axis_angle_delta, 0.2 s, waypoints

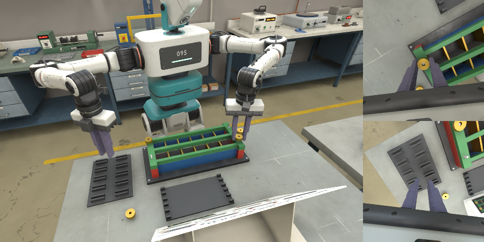R 408 -410 982, 1 0 -100, 68 73 1, 23. L 492 90 923, 0 0 -100, -49 -87 0, 30. Base. Camera 976 -356 1464, -75 31 -59, 41 91 -4

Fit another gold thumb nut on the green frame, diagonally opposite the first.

right position: 0.1 0.1 0.0
left position: 0.0 0.0 0.0; rotation: -0.78 -0.02 0.62 0.5; gripper: 5.0
